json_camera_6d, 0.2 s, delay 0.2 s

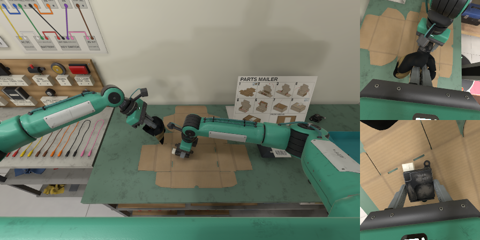R 21 148 771, -13 61 78, 26 -74 62, 63. L -111 20 668, 62 51 60, 0 76 -65, 3. Base. Head 0 50. Camera 739, 0 -64 -77
{"right": {"position": [0.021, 0.148, 0.771], "rotation": [-0.956, -0.286, 0.061, 0.260, -0.740, 0.620], "gripper": 0.063}, "left": {"position": [-0.111, 0.020, 0.668], "rotation": [0.788, -0.396, -0.471, -0.003, 0.763, -0.646], "gripper": 0.003}, "base": [0.000, 0.000, 0.000], "head": [0.001, 0.873]}

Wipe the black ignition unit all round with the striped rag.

{"right": {"position": [0.022, 0.158, 0.783], "rotation": [-0.956, -0.287, 0.057, 0.260, -0.742, 0.618], "gripper": 0.054}, "left": {"position": [-0.111, 0.020, 0.668], "rotation": [0.788, -0.396, -0.472, -0.003, 0.763, -0.647], "gripper": 0.003}, "base": [0.000, 0.000, 0.000], "head": [0.001, 0.873]}
